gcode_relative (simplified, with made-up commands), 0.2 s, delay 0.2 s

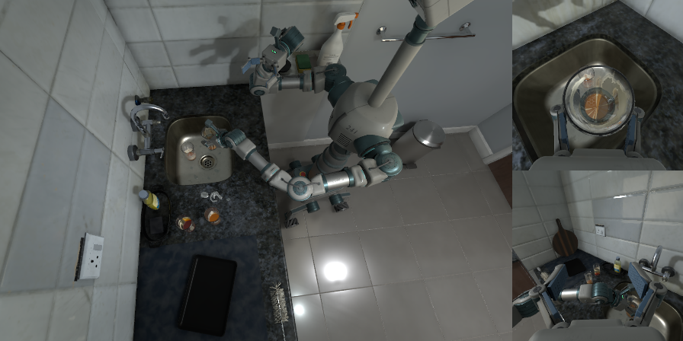R 469 -129 485, 83 55 -7, 55 -83 -5, 96. L 663 -184 109, 46 -59 -67, -79 -62 0, 64. Camera 664 432 1099, -15 -36 -92, -95 30 4

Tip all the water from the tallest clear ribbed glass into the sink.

T2 G91 G1 X-1.6 Y-3.1 Z-0.9 A0.0 B0.0 C0.0 S54.1
